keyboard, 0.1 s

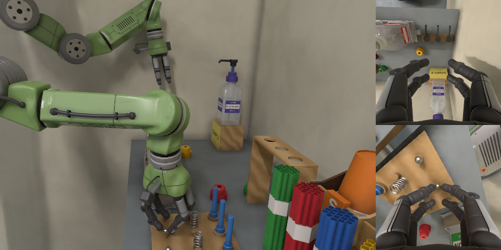R -22 370 544, 6 99 16, -94 0 35, 12, tips 18 -14 147, 18 14 147, -18 15 147, -18 -14 147. L -88 132 1109, 21 98 3, -16 0 99, 36, tips 18 26 147, 18 -26 146, -18 -26 146, -18 26 146. Base. Camera 1156, 1 27 96, 100 -5 0

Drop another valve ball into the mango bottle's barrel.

R> x7 index 0 -2 0 middle 0 -2 0 ring 0 2 0
